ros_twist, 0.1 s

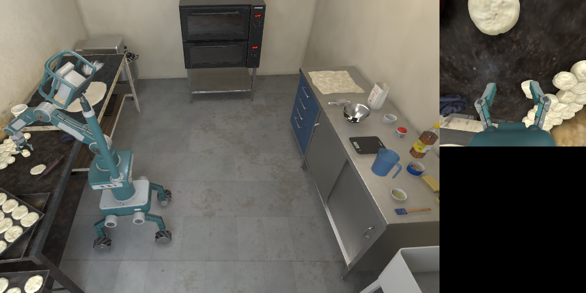R 595 -137 107, 1 -1 -100, 95 31 1, 55. Base. Camera -604 1354 1457, -9 -71 -70, -99 12 0

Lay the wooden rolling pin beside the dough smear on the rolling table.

twist: {linear: {x: -0.109, y: 0.089, z: 0.003}, angular: {x: 0.05, y: -0.05, z: -0.75}}
gripper: {position: 0.055}
cmd_vel: {linear: {x: 0.000, y: 0.000}, angular: {z: 0.00}}
